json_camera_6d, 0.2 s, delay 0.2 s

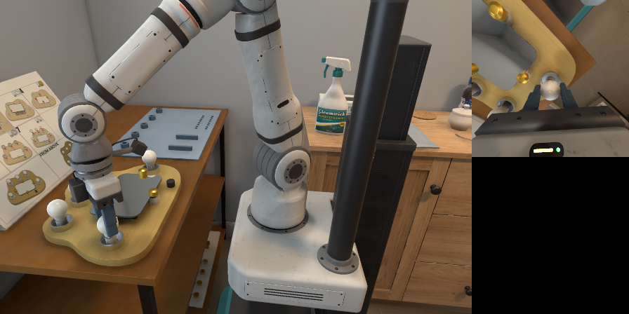R -257 133 632, 0 89 46, 65 35 -67, 38. Base. Camera 1261, 0 -89 -46
{"arm": {"position": [-0.257, 0.133, 0.632], "rotation": [0.756, -0.300, 0.581, 0.654, 0.346, -0.673], "gripper": 0.038}, "base": [0.000, 0.000, 0.000]}

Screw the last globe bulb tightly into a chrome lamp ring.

{"arm": {"position": [-0.257, 0.133, 0.632], "rotation": [0.312, -0.433, 0.846, 0.950, 0.138, -0.280], "gripper": 0.053}, "base": [0.000, 0.000, 0.000]}
